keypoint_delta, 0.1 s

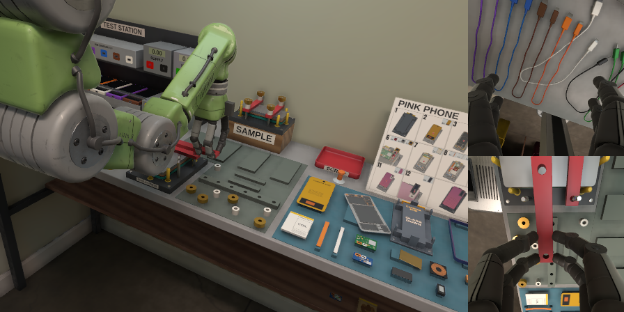R -17 391 767, 1 100 0, 42 0 91, 16, tips 18 -17 146, 18 16 146, -18 16 146, -18 -16 146. L -529 352 1074, 0 100 0, 100 0 -5, 126, tips 18 74 147, 18 -74 147, -18 -74 147, -18 74 147. Base. Camera 498, 5 46 88, 99 -11 0

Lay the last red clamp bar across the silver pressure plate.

R448501503505499514493499487t500510496i500485494m500486495r500515494 L500500500500500500500500500 B500500500
